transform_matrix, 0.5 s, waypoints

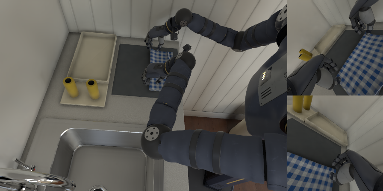R 517 -302 52, 0 0 -100, 100 9 0, 20, tips 15 29 125, 21 65 126, 4 64 125, -13 65 122, -27 66 110. L 454 -109 51, 0 0 -100, -100 10 0, 20, tips 15 -29 125, 21 -65 126, 4 -64 125, -12 -64 122, -27 -66 109. Base. Camera 369 405 742, 12 -52 -85, -94 -34 7
right matrix: -0.090 0.996 0.000 0.517 0.996 0.090 0.003 -0.302 0.003 0.000 -1.000 0.052; gripper: 0.020; thumb: 0.015 0.029 0.125; index: 0.021 0.065 0.126; middle: 0.004 0.064 0.125; ring: -0.013 0.065 0.122; little: -0.027 0.066 0.110
left matrix: -0.100 -0.995 0.000 0.454 -0.995 0.100 -0.001 -0.109 0.001 0.000 -1.000 0.051; gripper: 0.020; thumb: 0.015 -0.029 0.125; index: 0.021 -0.065 0.126; middle: 0.004 -0.064 0.125; ring: -0.012 -0.064 0.122; little: -0.027 -0.066 0.109
base: 0.000 0.000 0.000

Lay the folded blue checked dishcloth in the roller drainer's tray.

right matrix: -0.091 0.996 -0.001 0.518 0.996 0.091 0.003 -0.302 0.003 0.000 -1.000 0.052; thumb: 0.015 0.029 0.124; index: 0.021 0.065 0.125; ring: -0.012 0.065 0.122
left matrix: -0.100 -0.995 0.000 0.454 -0.995 0.100 -0.001 -0.109 0.001 0.000 -1.000 0.052; gripper: 0.021; index: 0.021 -0.064 0.126; middle: 0.004 -0.065 0.125; ring: -0.012 -0.065 0.122; little: -0.027 -0.067 0.109
base: 0.000 0.000 -0.001
